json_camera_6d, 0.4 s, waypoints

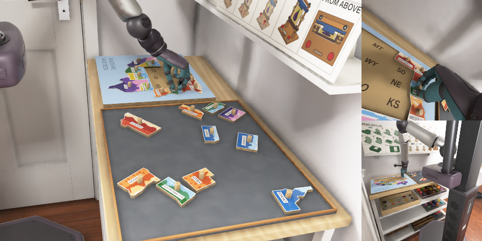R -16 -119 1178, -1 87 49, 99 -7 14, 6, tips 15 38 125, 25 59 126, 6 58 126, -10 43 56, -22 42 51. Base. Camera 511, 6 -87 -49
{"arm": {"position": [-0.016, -0.119, 1.178], "rotation": [-0.157, -0.482, 0.862, 0.988, -0.072, 0.140], "gripper": 0.006, "thumb": [0.015, 0.038, 0.125], "index": [0.025, 0.059, 0.126], "middle": [0.006, 0.058, 0.126], "ring": [-0.010, 0.043, 0.056], "little": [-0.022, 0.042, 0.051]}, "base": [0.000, 0.000, 0.000]}

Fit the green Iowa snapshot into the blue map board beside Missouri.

{"arm": {"position": [-0.016, -0.129, 1.169], "rotation": [-0.157, -0.482, 0.862, 0.988, -0.072, 0.139], "gripper": 0.021, "thumb": [0.015, 0.029, 0.124], "index": [0.023, 0.064, 0.125], "middle": [0.006, 0.064, 0.125], "ring": [-0.010, 0.042, 0.061], "little": [-0.022, 0.041, 0.055]}, "base": [0.000, 0.000, 0.000]}
